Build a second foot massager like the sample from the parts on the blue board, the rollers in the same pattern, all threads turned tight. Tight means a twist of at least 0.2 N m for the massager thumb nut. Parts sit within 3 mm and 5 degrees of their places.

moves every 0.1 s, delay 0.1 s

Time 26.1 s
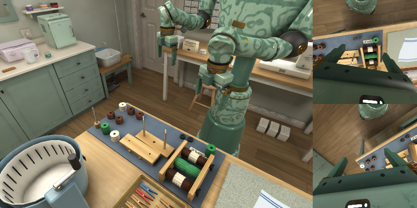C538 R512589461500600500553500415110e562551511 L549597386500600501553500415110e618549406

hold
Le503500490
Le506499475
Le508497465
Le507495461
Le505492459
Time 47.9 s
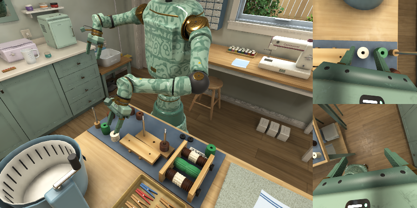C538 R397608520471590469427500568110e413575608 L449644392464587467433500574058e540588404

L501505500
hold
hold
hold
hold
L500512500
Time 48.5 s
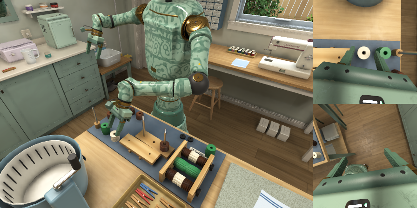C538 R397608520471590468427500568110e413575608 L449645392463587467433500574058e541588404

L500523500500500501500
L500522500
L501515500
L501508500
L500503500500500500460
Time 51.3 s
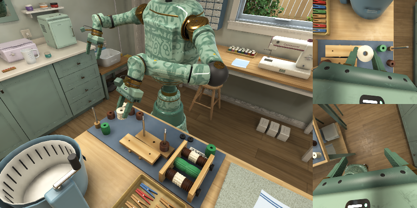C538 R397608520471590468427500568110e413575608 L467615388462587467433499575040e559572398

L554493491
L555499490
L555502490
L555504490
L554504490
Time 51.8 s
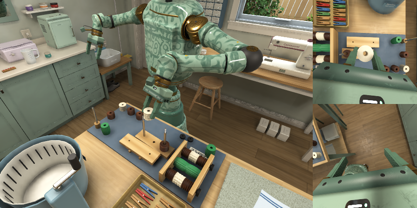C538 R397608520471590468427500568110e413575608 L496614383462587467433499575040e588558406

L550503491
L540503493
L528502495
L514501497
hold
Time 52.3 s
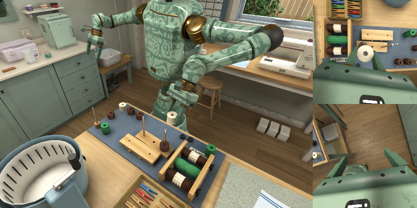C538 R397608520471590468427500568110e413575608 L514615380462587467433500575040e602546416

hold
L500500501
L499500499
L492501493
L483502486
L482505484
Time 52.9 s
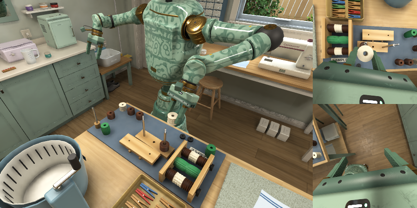C538 R397608520471590468427500568110e413575608 L512616378463587467433499575040e599549413

L485508487
L492511494
L498514499
L501515500
L501517500
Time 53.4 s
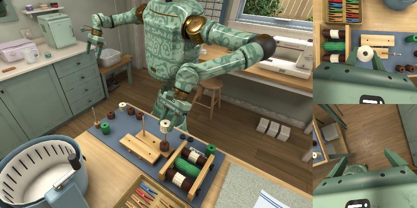C538 R397608520471590468427500568110e413575608 L507622373463587467433500574040e594554409

L500523500
L499528500
L500532500
L500531501
L500524501
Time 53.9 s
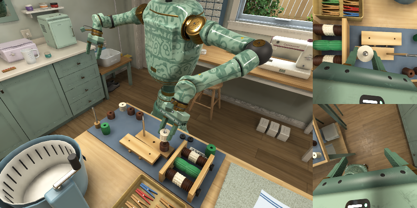C538 R397608520471590468427500568110e413575608 L507636373463587467433500575040e591559407

L501515501
L501507501
hold
hold
L500500500500500500515
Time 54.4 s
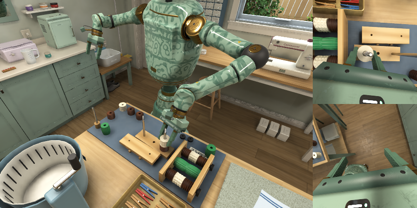C538 R397608520471590468427500568110e413575608 L507642373463587467433500574040e590561407

hold
hold
hold
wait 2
L500481500
L500463500
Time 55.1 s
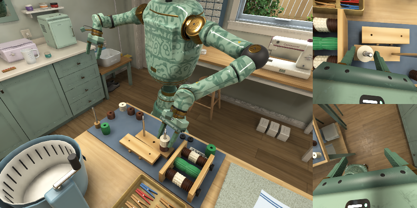C538 R397608520471590469427500568110e413575608 L507639373463587467433500574055e590560407

L500452501
L498448503
L490451509
L480458515
L469473523
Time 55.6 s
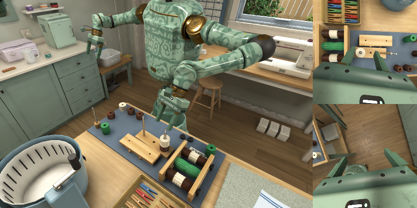C538 R397608520471590468427500568110e413575608 L502614377463587467433500575055e593554408

L462489530
L459501533e461524482
L458507533e457525484
L458509534e453526487
L459512534
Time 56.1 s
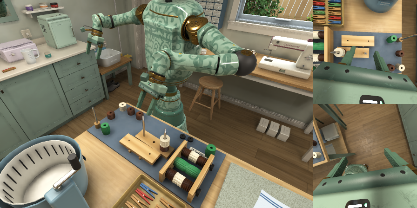C538 R397608520471590469427500568110e413575608 L481614394463587467433500574055e572568400

L459511533
L459511533
L459511534
L458510534
L459511534
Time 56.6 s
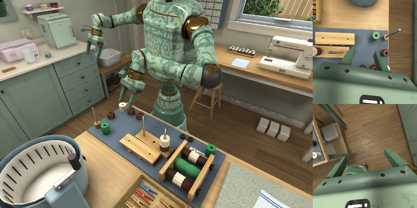C538 R397608520471590469427500568110e413575608 L458620412463587467433500574055e544579400

L460513533
L462519531
L466527528
L474536522
L483541515
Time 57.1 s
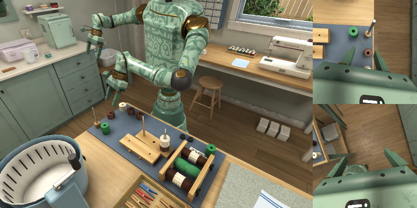C538 R397608520471590469427500568110e413575608 L439633427464587467433500574055e522589410

L491536508
L498527502
L501515500
hold
hold
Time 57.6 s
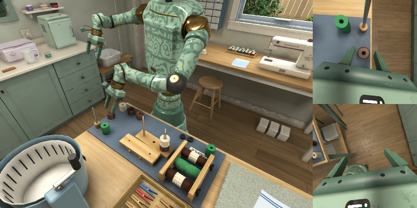C538 R397608520471590468427500568110e413575608 L436645430463587467433500574055e520594414

hold
hold
L501512499
L501524499499500500500
L501523500
L500515500
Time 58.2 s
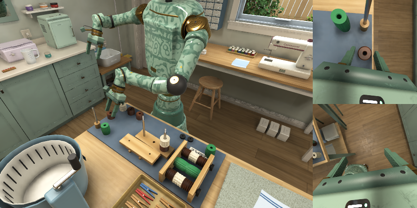C538 R397608520471590469427500568110e413575608 L437653429463587466433500574055e521597415

L500508500
L500503500500500500460
L501501500500500500460
L501501500500500500460
hold
hold
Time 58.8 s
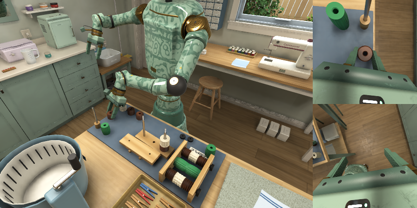C538 R397608520471590468427500568110e413575608 L436655429463587466433500574040e521598416

L503484499
L506467497
L512455492
L519454488
L526457484
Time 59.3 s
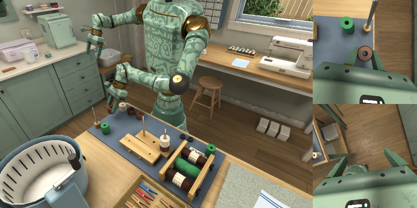C538 R397608520471590468427500568110e413575608 L441639426463587467433500575040e525591410

L532462480
L537469476
L540474474
L542479473
L543482473
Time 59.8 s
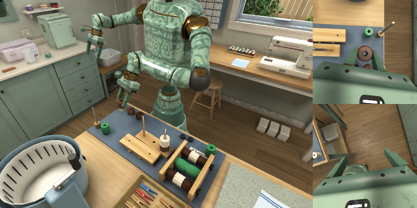C538 R397608520471590468427500568110e413575608 L461623414463587466433500575040e546580400

L544484473
L545485472
L544486472
L543486472
L543487473
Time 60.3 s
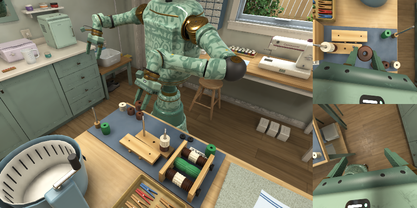C538 R397608520471590468427500568110e413575608 L484615399463587466433500575040e575567401

L543488474
L542489474
L541493474
L540498475
L536503477
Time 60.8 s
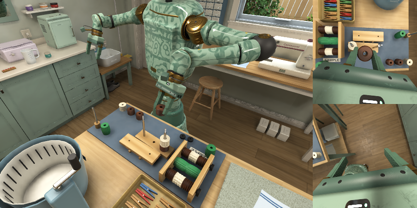C538 R397608520471590468427500568110e413575608 L507611385463586466433500575040e598550412

L526510484
L515514491
L506511496
L502504499
hold
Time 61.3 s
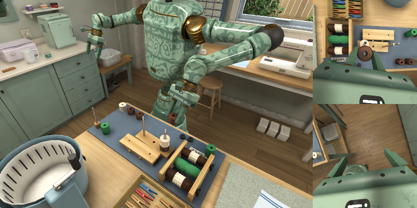C538 R397608520471590468427500568110e413575608 L515616380463586466433500574040e602546416

hold
hold
L490500492501500500500
L482500485
L481503484
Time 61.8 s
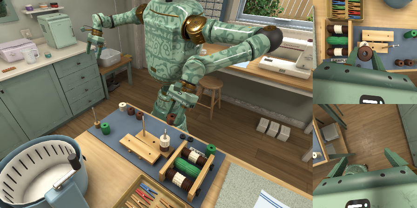C538 R397608520471590468427500568110e413575608 L511616377463587467433500574040e599550413

L485506487
L492510493
L497514498
L500516500
L500517501
